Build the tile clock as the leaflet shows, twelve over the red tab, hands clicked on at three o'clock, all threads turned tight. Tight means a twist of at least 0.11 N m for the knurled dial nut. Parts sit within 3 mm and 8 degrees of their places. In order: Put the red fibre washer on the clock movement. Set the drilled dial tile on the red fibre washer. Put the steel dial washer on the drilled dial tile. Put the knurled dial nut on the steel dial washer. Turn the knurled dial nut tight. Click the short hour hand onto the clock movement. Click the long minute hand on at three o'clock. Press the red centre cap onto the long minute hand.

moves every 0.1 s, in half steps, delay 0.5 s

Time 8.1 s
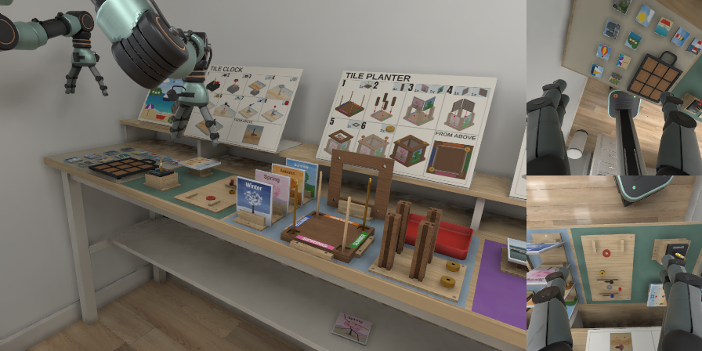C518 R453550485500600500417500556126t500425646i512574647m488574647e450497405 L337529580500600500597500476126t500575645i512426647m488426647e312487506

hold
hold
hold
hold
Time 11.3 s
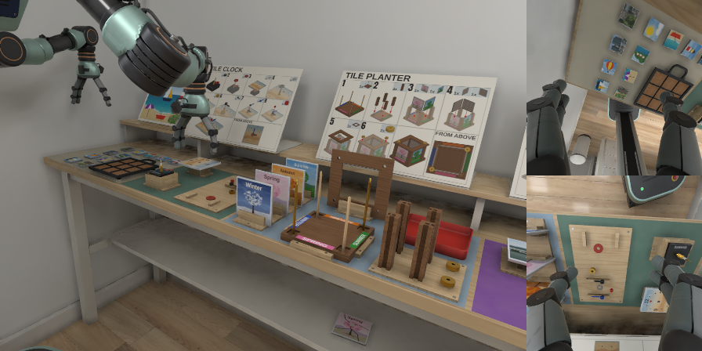C518 R454559491500600500411500545102t500440646i512558647m488558647e450500412 L335540591500600500596500473126t500575645i512426647m488426647e307497518

R503548497501440498500t500509497i500488487m500488487
R501530498501460498500t500509494i500489492m500489492
R499516498501480498500t500509490i500490496m500490496
R499506498t500513487i500494499m500494499
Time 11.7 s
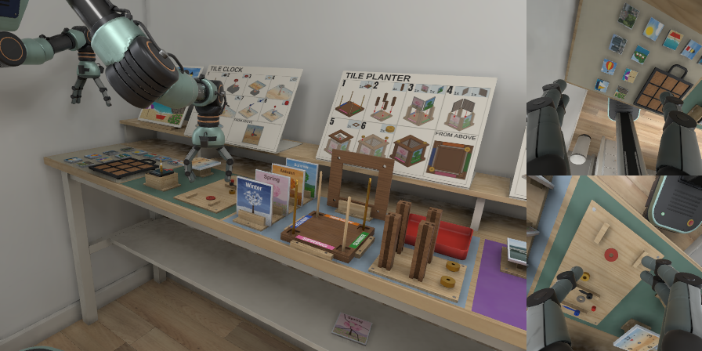C518 R463581487499600500401499488079t500447646i512544645m488544645e444506411 L335540591500600500596500473126t500575645i512426647m488426647e307497518

R496500499t500511490i500495500m500495500
R496498499500500500500t500508494i500498500m500498500
Rt500505498
Rt500505500
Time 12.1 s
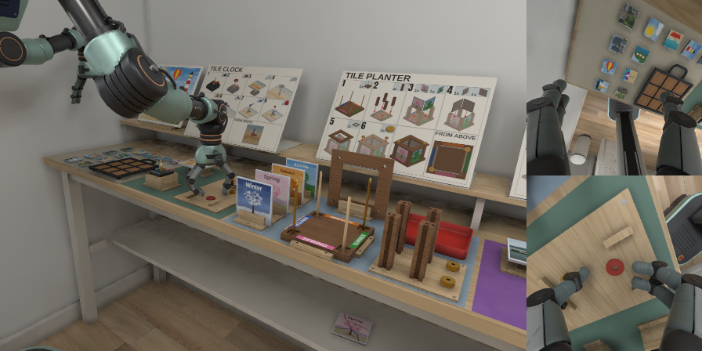C518 R464591487500600500413500451053t500458641i512529631m488529631e438511414 L335540591500600500596500473126t500575645i512426647m488426647e307497518

Rt500499502i500499500m500499500
R498498499502500501500t500503500
R498502499
R498506499
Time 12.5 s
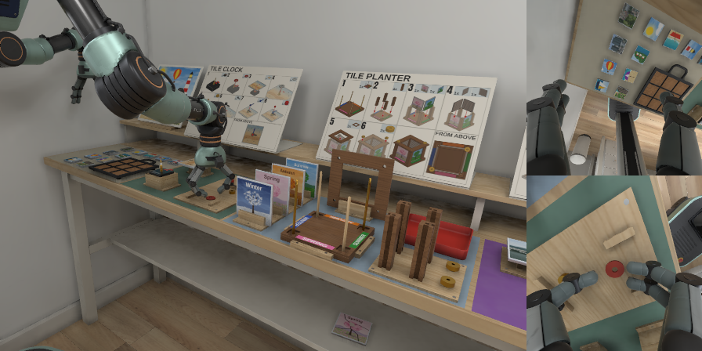C518 R464592487500600500413500450035t500471630i512523631m488523631e438512415 L335540591500600500596500473126t500575645i512426647m488426647e307497518

R498506499
R498506499
R498506499
R498504499
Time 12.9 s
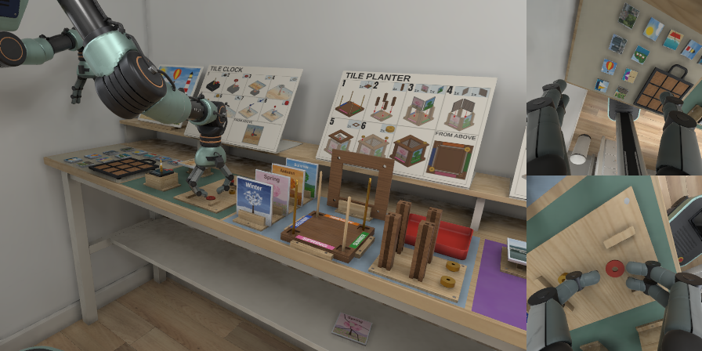C518 R464592487500600500413500450031t500474630i512522631m488522631e438512415 L335540591500600500596500473126t500575645i512426647m488426647e307497518

R499504498
R497504497
hold
hold
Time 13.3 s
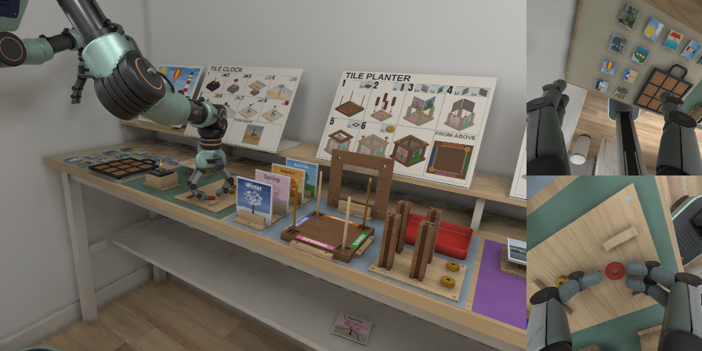C518 R464594487499600500413500450029t500476630i512522631m488522631e437512415 L335540591500600500596500473126t500575645i512426647m488426647e307497518

R498500499i500501500m500501500
hold
hold
R499500498500498500500t500504500i500496500m500496500
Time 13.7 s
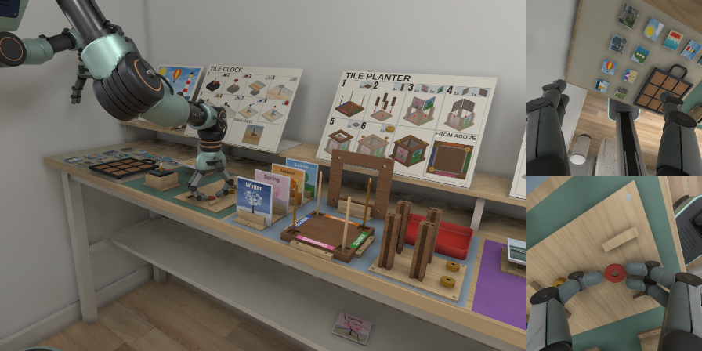C518 R464595487500600500413500450029t500476630i512522631m488522631e436513416 L335540591500600500596500473126t500575645i512426647m488426647e307497518

Rt500505500m500495500
Ri500495500
Rt500503500i500495500m500495500
R498500499500502500500t500502500i500495500m500495500
Rt500498500i500498500m500498500
Rt500500499i500499499m500499499
Rt500502498i500498498m500498498
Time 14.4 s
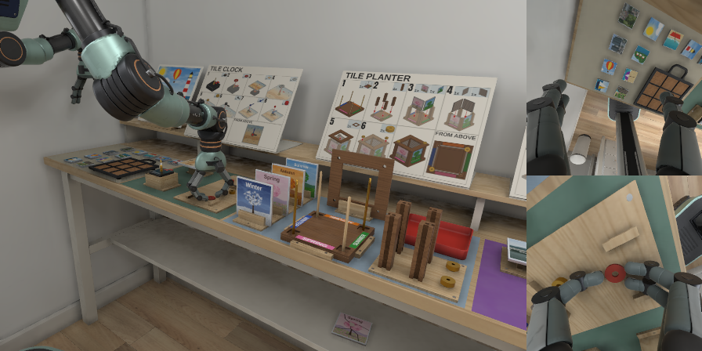C518 R464595487500600500414500449024t500479629i512520630m488520630e436513416 L335540591500600500596500473126t500575645i512426647m488426647e307497518

Rt500504498i500498499m500498499
hold
Rt500505499i500496499m500496499
hold
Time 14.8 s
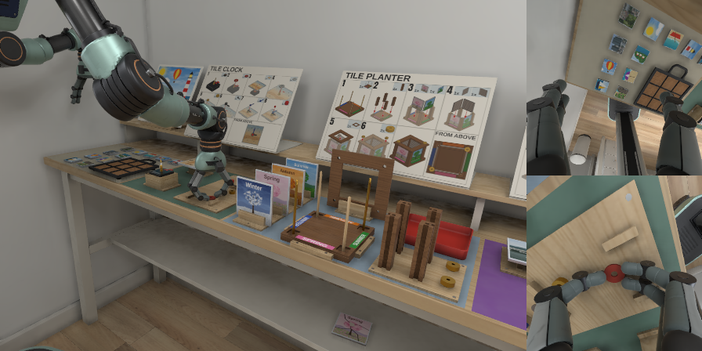C518 R464595487499600500413500450019t500480629i512516631m488516631e436513416 L335540591500600500596500473126t500575645i512426647m488426647e307497518

R499496498
R494486498
R489470503
R472450517
R452436530
R429434545
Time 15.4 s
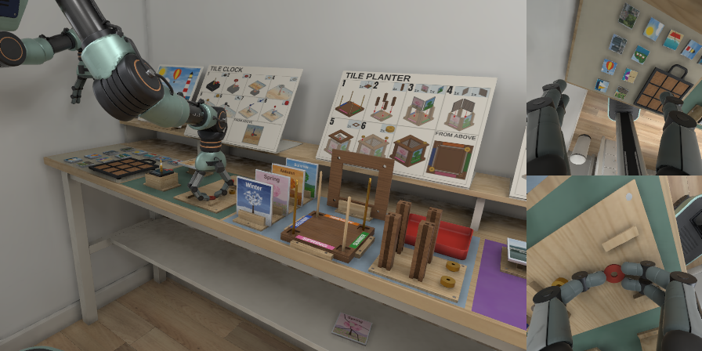C518 R464595487499600500413500450019t500481629i512517630m488517630e436513416 L335540591500600500596500473126t500575645i512426647m488426647e307497518

R415442553
R406448561
R406456563
R409464560
